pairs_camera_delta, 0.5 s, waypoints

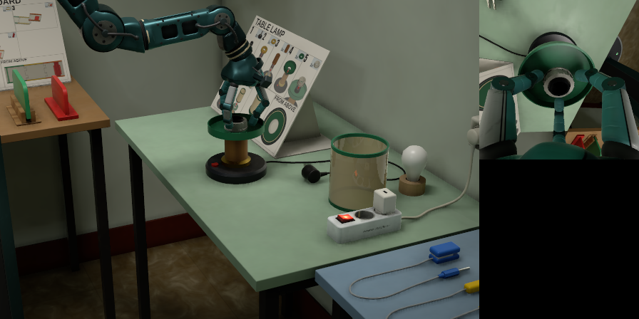R -7 -97 1897, -12 92 37, -99 -7 -14, 60, tips 0 -38 153, 33 19 153, -33 19 152. Base. Camera 1605, 0 -92 -40

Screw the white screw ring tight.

position x=+0 y=+3 z=+2 rotation rx=+0.5 ry=+4.5 rz=+2.6 grip=-24 thumb thumb_x=+0 thumb_y=+5 thumb_z=+0 index index_x=-5 index_y=-2 index_z=+0 middle middle_x=+4 middle_y=-2 middle_z=+0 | base forward=+0 left=+0 turn_left=+0.0
